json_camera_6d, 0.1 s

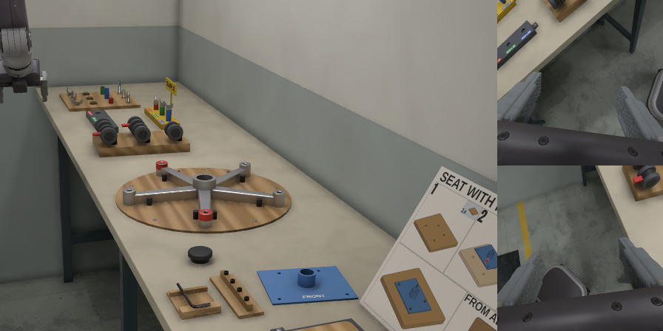R -566 -176 1848, -18 47 86, 97 -5 23, 94. L -798 -261 2162, 65 69 31, -37 65 -67, 94. Base. Camera 1549, 4 -95 -32
{"right": {"position": [-0.566, -0.176, 1.848], "rotation": [-0.158, -0.879, 0.450, 0.971, -0.054, 0.235], "gripper": 0.094}, "left": {"position": [-0.798, -0.261, 2.162], "rotation": [0.664, -0.319, -0.677, -0.368, 0.648, -0.667], "gripper": 0.094}, "base": [0.000, 0.000, 0.000]}

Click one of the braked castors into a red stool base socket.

{"right": {"position": [-0.563, -0.175, 1.850], "rotation": [-0.156, -0.879, 0.451, 0.970, -0.051, 0.236], "gripper": 0.094}, "left": {"position": [-0.795, -0.260, 2.164], "rotation": [0.665, -0.319, -0.675, -0.369, 0.646, -0.668], "gripper": 0.094}, "base": [0.034, -0.017, 0.068]}
